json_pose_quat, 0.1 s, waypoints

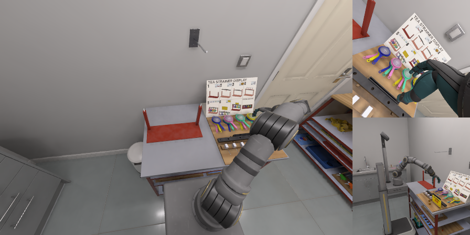R 417 -402 1029, 0 1 -100, 100 -2 0, 60, tips 13 3 104, 18 75 105, 4 76 105. Base. Head -8 47. Camera 18 147 1553, 68 -9 -73, -14 -99 0
{"arm": {"position": [0.417, -0.402, 1.029], "rotation": [0.001, -0.713, -0.701, -0.003], "gripper": 0.060, "thumb": [0.013, 0.003, 0.104], "index": [0.018, 0.075, 0.105], "middle": [0.004, 0.076, 0.105]}, "base": [0.000, 0.000, 0.000], "head": [-0.139, 0.821]}

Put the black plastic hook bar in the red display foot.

{"arm": {"position": [0.417, -0.402, 0.969], "rotation": [-0.006, -0.711, -0.703, -0.001], "gripper": 0.054, "thumb": [0.013, 0.009, 0.104], "index": [0.018, 0.073, 0.106]}}
